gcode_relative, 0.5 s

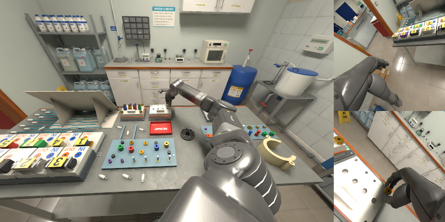R 523 -619 77, -1 0 -100, 85 -52 -1, 21, tips 14 28 124, 23 64 125, 6 64 124, -10 42 57, -22 42 51. L 260 522 423, 0 0 -100, -100 0 0, 96, tips 15 12 123, 21 -106 124, 4 -106 125, -13 -107 122, -28 -104 102. Base. Head -48 38. Camera 58 -65 576, 52 -59 -62, -74 -67 2

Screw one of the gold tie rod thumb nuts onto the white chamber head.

T1 G91 G1 X0.5 Y-0.5 Z-0.2 A-0.3 B0.0 C27.2 S10.8
T1 M100 (thumb) 1.7 10.6 -2.5
T1 M100 (index) -0.5 -3.8 -1.6
T1 M100 (middle) 0.0 -2.6 -0.6
T1 M100 (ring) 0.4 -1.2 7.3
T1 M100 (little) 0.4 -2.9 6.5
T2 G91 G1 X-0.2 Y-0.2 Z0.1
